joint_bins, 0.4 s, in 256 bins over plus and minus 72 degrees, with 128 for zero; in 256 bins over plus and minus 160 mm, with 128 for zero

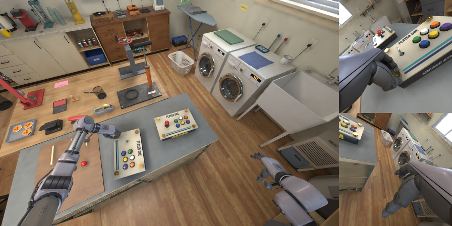R joints -30 65 126 28 -50 44, 398 -420 193, 0 0 -100, 100 0 0, 96, tips 15 -12 123, 26 105 124, 5 106 125, -16 106 122, -40 102 103. L joints 13 40 73 78 -84 -78, 440 458 73, -3 -6 -100, -41 91 -4, 16, tips 17 -32 124, 22 -63 125, 5 -63 124, -12 -42 56, -28 -40 51. Torso joints 775. Base. Head 11 57. Camera 228 14 855, 53 11 -84, 20 -98 0

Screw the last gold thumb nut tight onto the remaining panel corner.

128 128 128 128 128 128 255 128 128 128 128 128 128 128 128 128 128 128 128 128 128 128 144 121 110 116 105 99 2 128 128 128 128 129 128 128 128 128 128 127 128 128 127 128 128 128 128 128 128 128
